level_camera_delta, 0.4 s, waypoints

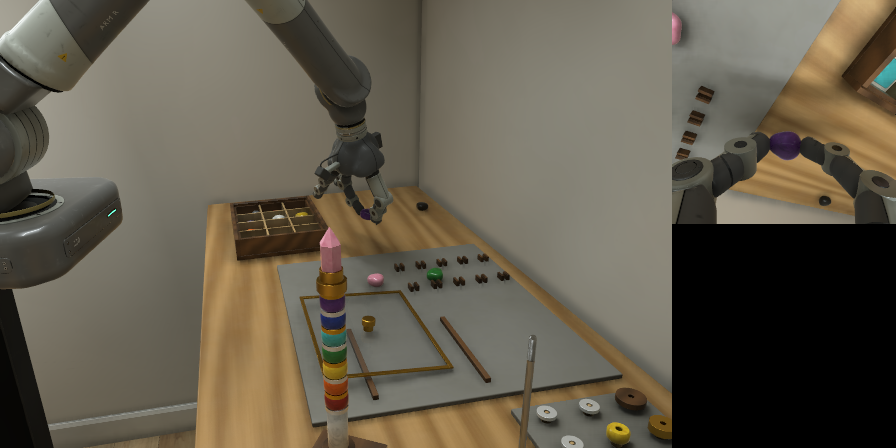R 52 376 1101, 16 96 25, -63 -9 77, 27, tips 0 -26 176, 30 126 156, 0 25 176, -30 126 156. Base. Camera 486, -1 35 94, 100 3 0

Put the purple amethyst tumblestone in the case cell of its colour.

R416494623500482500485t500508498i500500500m500490497r500500500 B500500500
